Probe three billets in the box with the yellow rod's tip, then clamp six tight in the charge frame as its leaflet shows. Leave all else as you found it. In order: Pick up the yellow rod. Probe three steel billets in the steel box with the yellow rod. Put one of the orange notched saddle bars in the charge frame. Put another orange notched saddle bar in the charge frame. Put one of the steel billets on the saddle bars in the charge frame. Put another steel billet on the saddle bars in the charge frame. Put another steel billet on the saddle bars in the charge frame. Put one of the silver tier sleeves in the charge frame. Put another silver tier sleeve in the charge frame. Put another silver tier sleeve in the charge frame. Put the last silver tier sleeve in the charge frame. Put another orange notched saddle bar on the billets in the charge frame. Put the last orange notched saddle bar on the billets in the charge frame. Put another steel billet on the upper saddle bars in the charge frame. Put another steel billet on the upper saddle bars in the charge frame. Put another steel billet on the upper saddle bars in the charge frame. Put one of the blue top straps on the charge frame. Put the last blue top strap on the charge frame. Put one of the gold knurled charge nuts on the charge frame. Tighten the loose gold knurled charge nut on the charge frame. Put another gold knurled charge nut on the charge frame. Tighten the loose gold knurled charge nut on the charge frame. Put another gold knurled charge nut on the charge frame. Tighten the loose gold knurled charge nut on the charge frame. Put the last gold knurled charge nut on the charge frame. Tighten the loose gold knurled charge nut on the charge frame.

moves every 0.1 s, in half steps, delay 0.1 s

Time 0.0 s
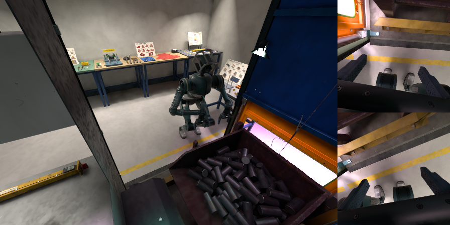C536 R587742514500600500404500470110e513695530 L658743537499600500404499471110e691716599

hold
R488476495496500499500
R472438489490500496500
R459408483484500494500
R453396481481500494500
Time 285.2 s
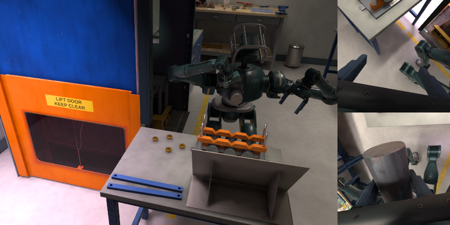C530 R595664581547587512412547507062e513648613 L669683582451585481464500593110e750682621

R494478504
hold
hold
hold
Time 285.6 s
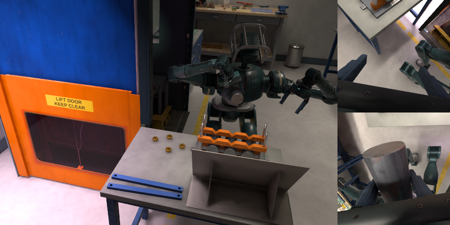C530 R594664581547587511412547507062e512648614 L669683583451585481464500593110e749682621

hold
R500486490500502498500
R502490476
R506494456500504496500
R511496442500506496500
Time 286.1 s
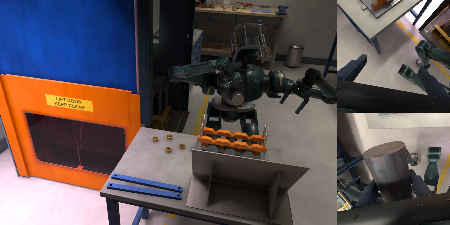C530 R595665577548587511412547508062e514649612 L669683583451585481464500593110e750682621

R515502424498508496500
R517506412498510494500e538506464
R519508402498512494500e546506460
R519506398498512494500e554506459
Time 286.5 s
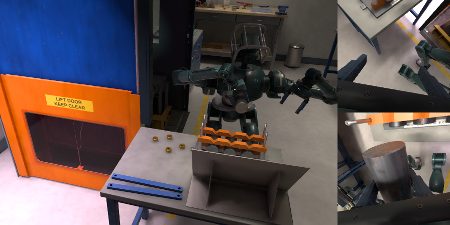C530 R599670560550586508414549513062e522652604 L669683582451585481464500593110e749682621

R521506398498510494500e560504461
R519506402498510494500e564506463
R517506414498510494500e562514465
R511508430498508494500e554514473
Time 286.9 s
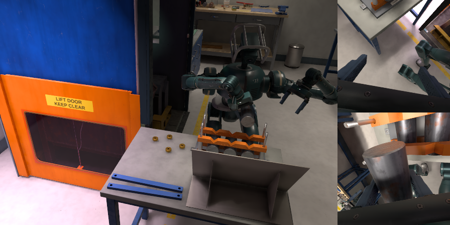C530 R603675541553585504416551519062e532653597 L669683582451585481464500593110e750682621

R503514450e538512482
R496518466e524512488
R492516478e514512492
R494508486e510510494
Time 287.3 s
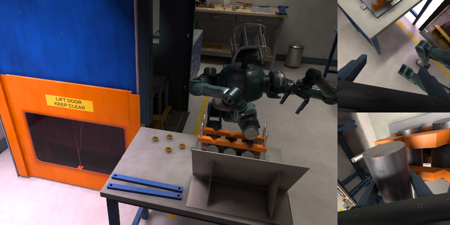C530 R604685527554584502418553522062e542659591 L669683582451585481464500593110e750682621

R496492494e506502498
Re504494500
hold
hold
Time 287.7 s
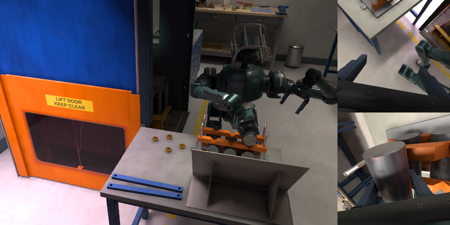C530 R604688525554584502418553521062e543661590 L669683582451585481464500593110e750682621

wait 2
R498470504
R498466506
R498464506
hold
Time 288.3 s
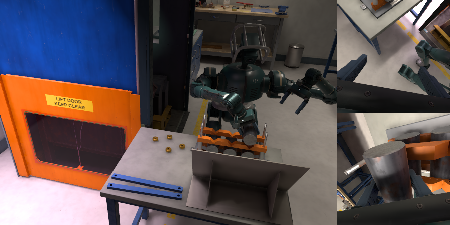C530 R604687525554584502418553521062e543660590 L669683582451585481464500593110e750682621

hold
hold
R500482506
R500490508
R500498508
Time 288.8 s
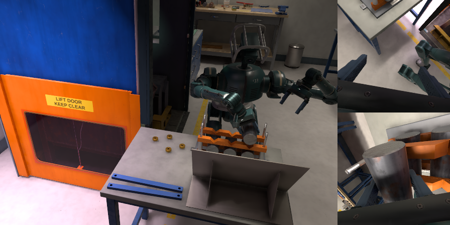C530 R604688526554584502418553521062e542661591 L669683582451585481464500593110e750682621

R498498506e490504502
R498496506e492502502
R502508504498500500510e494500502
R500506504500500500508e498500500
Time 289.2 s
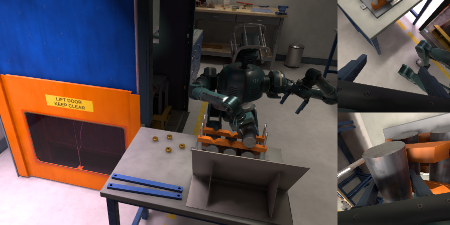C530 R604692526555584502418553521062e540662591 L669683582451585481464500593110e750682621

hold
hold
hold
hold
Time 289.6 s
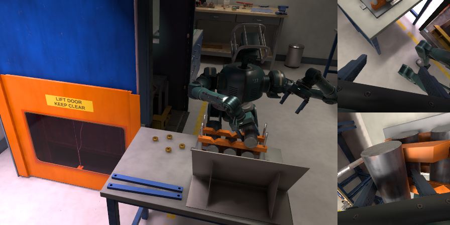C530 R604693526555584501418553521070e540663591 L669683583451585481464500593110e750682621

hold
R478470502
R456440508500504504540
R440442535502516512500
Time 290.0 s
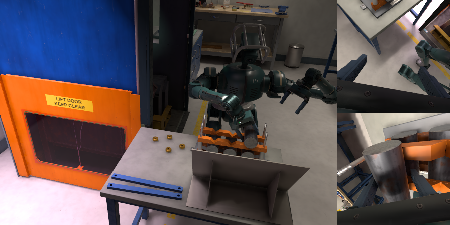C530 R600687527554584501418552522071e538660592 L669683583451585481464500593110e750682621

R441466569504526520500e417458553
R443486591506534526500e409456567
R441494603506538530500e417458573
R437498609506540532500e429462575
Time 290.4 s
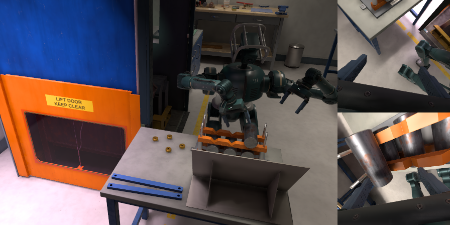C530 R587683544538592493417537543107e520651605 L669683583451585481464500593110e750682621

R437498611508542532500e441468573
R437498611508542530500e451470570
R437498613508540532500
R437498613508540532500
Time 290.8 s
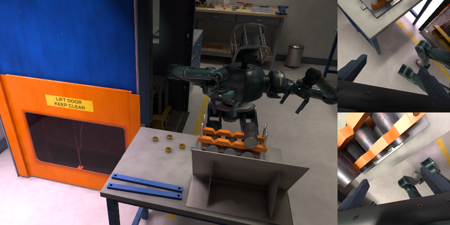C530 R573683568513599488429517568110e509645620 L669683583451585481464500593110e750682621

R439496609508540532500
R445496595506536528500
R457496578506528522500e486488540
R474498548504518512500
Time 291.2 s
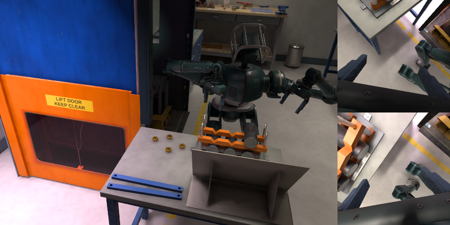C530 R562682588491599491446503584110e504643631 L669683583451585481464500593110e750682621

hold
R498500502502500502500
hold
hold
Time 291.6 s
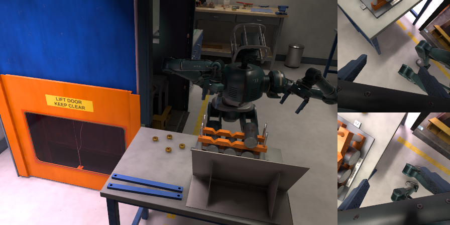C530 R561682590488599492449501586110e503642632 L669683583451585481464500593110e750682621

B499499499
B497496496
B495492493
B494489489
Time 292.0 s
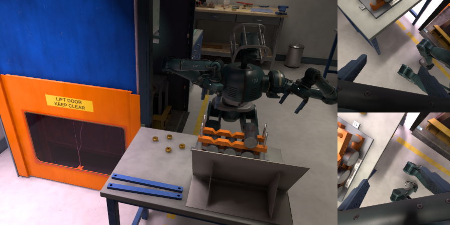C530 R559682592488599493449500586110e503642633 L667683583451585481465500594110e749682621

B492485486
B489482482
B487479480
B485476477
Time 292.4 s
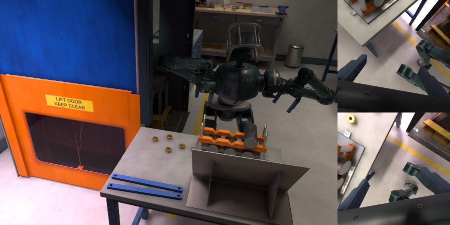C530 R547682601487599493454500589110e493642646 L655683586450585484470500595110e738682620

B483473474
B482471471
B480469469
B479467467
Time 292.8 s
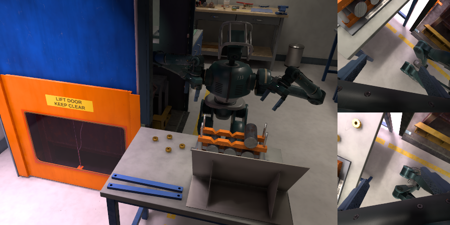C530 R530682616487599494462500592110e480642665 L636683593449585488478500597110e722682619

B478465466
B477464464
B476463463
B476462462
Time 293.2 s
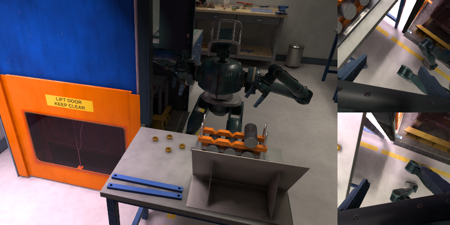C530 R511682637486599496472500596110e466642692 L614683603448585493488500599110e702682620

B476461462
B475461461
B475461462
B475461462
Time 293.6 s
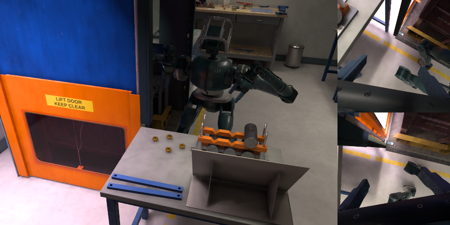C530 R494682659486599497481500598110e456642714 L594683615447585499498500600110e685682622

B476462463
B477464464
B478466466
B479467467
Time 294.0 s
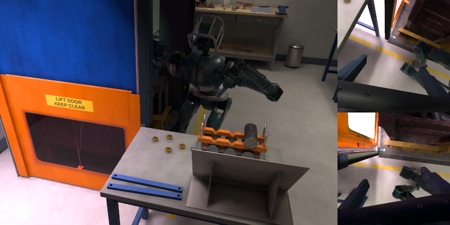C530 R478682688486599499493500600110e446642751 L571683632447585505510500599110e660682629

B480469469
B482471471
B484473474
B486476477
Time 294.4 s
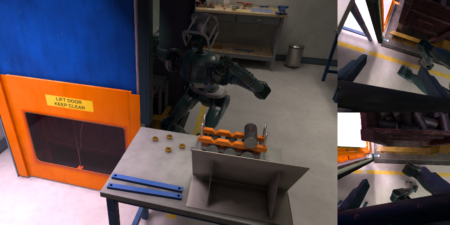C530 R468682709486599500502500600110e441642775 L556683646448585510519500598110e644682635

B487479480
B489483483
B491486486
B494489489
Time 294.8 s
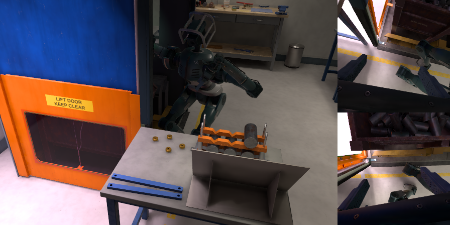C530 R463682723486599501507501600110e440642790 L547683655449585512524500597110e635682640

B496492493
B498496496
hold
hold
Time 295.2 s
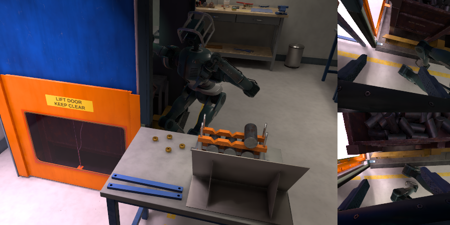C530 R462682727486599501509500600110e440642794 L545683657449585513525500597110e633682641

R494502504500502500500
R470512524500508498500
R440524545498514496500
R419532559498520494500
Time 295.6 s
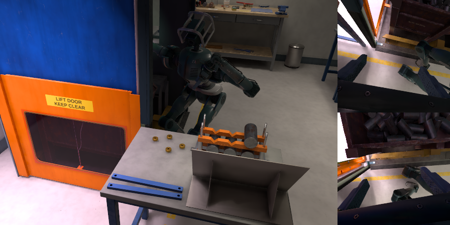C530 R457684730487599501513501599110e439644796 L545683657449585513525500597110e633682641

R413534565498522494500
R413534565500522496500
R411536567500522496500
R411534567500522496500
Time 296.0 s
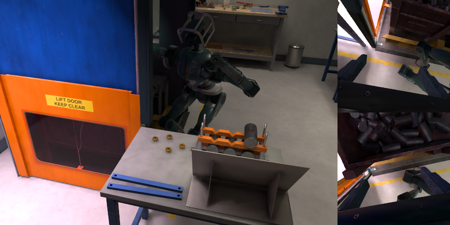C530 R439691743491600501528501596110e438659812 L545683657449585513525500597110e633682641

R411534567498522496500
R411534565498524496500
R411536565500524496500
R411534565500522496500
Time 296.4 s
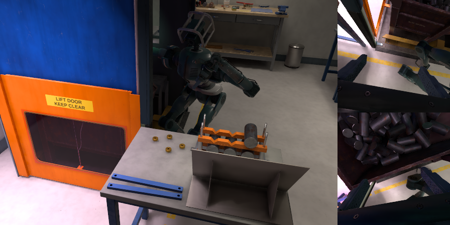C530 R418699758496600501546501589110e442672824 L545683657449585513525500597110e633682641

R413532565500520496500
R425528555498518496500
R442522541498516498500
R466512524
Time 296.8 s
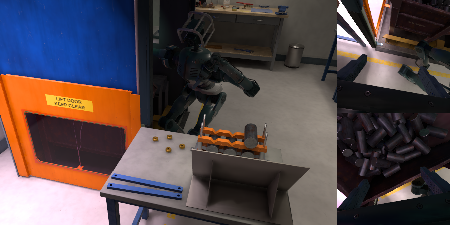C530 R402705770500600500557500582110e444675828 L545683657449585513525500597110e633682641

hold
hold
hold
hold
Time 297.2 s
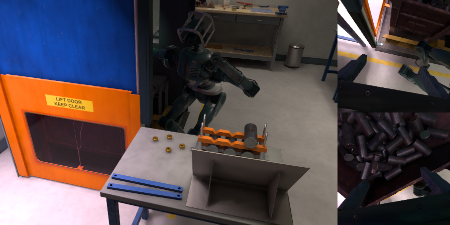C530 R401706771500600500558500582110e444676828 L545683657449585513525500597110e633682641

hold
R498502498
R498504498
R498508498
R498506498
R498504498
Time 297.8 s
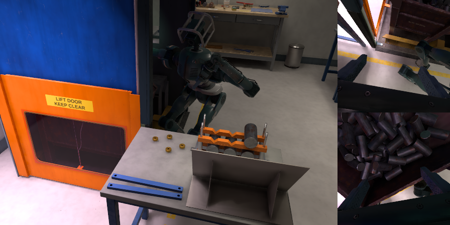C530 R401707770500600500558500582110e444676827 L545683657449585513525500597110e633682641

hold
hold
hold
R488534522500500506468
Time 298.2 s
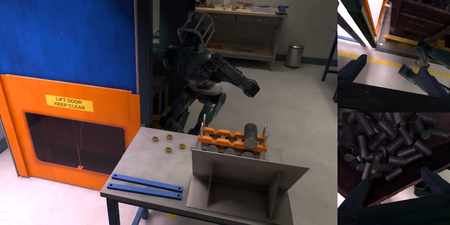C530 R400707770500600500558500582110e444676827 L545683657449585513525500597110e633682641

R476572546500498512500
R467598562500498516500
R465602564498496520500
R463604568498496520500
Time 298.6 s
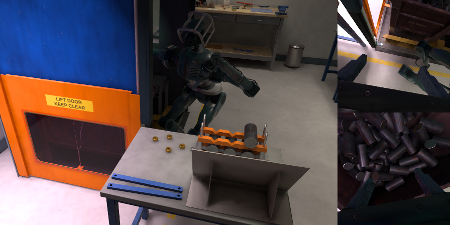C530 R394725781489599499556507582078e451682836 L545683657449585513525500597110e633682641

R463608570500496520500e542530536
R463606568500498520500e536528528
R463606568498498520500e534524524
R463604568498496520500
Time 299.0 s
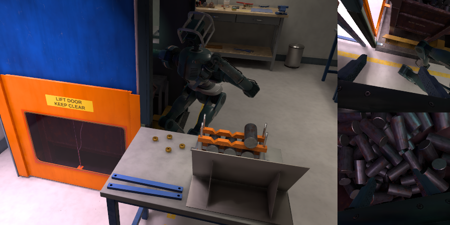C530 R386748795475597498553516583078e459688843 L545683657449585513525500597110e633682641

R463606568498496520500
R463606566498496520500e496480500
R465602564498498520500e476464486
R471584554498498516500e460466472
